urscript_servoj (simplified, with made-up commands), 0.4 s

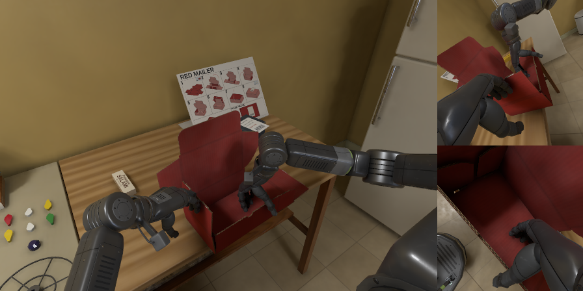R joints 51 20 -60 93 45 -93 37, 438 -57 877, -39 -14 -91, 85 31 -42, 89, tips 16 -6 124, 21 95 126, 4 100 124, -13 95 121, -27 95 107. L joints 35 50 -33 102 94 -62 -43, 450 176 967, 9 -28 -96, -33 90 -29, 60, tips 15 -9 125, 21 -85 125, 4 -84 125, -13 -85 122, -28 -88 109. Torso joints 352. Base. Camera 31 328 1496, 70 -43 -57, -53 -85 -2
right: servoj([0.8850, 0.3569, -1.0409, 1.6247, 0.7926, -1.6270, 0.6444])
right: rq_move(19)
right: set_thumb([0.016, -0.006, 0.124])
right: set_index([0.021, 0.095, 0.126])
right: set_middle([0.004, 0.100, 0.124])
right: set_ring([-0.013, 0.095, 0.121])
right: set_little([-0.027, 0.095, 0.107])
left: servoj([0.6041, 0.8703, -0.5745, 1.7860, 1.6488, -1.0813, -0.7536])
left: rq_move(95)
left: set_thumb([0.015, -0.009, 0.125])
left: set_index([0.021, -0.085, 0.125])
left: set_middle([0.004, -0.084, 0.125])
left: set_ring([-0.013, -0.085, 0.122])
left: set_little([-0.028, -0.088, 0.109])
set_torso([0.352])
set_base([0.000, 0.000, 0.0000])

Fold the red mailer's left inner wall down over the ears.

right: servoj([0.8787, 0.3517, -1.0486, 1.5991, 0.8061, -1.6365, 0.6360])
right: rq_move(18)
right: set_thumb([0.015, -0.005, 0.124])
right: set_index([0.021, 0.098, 0.125])
right: set_middle([0.004, 0.100, 0.125])
right: set_ring([-0.013, 0.094, 0.121])
right: set_little([-0.028, 0.096, 0.107])
left: servoj([0.5553, 0.7083, -0.5170, 1.5835, 1.8793, -1.1317, -1.1383])
left: set_middle([0.004, -0.085, 0.125])
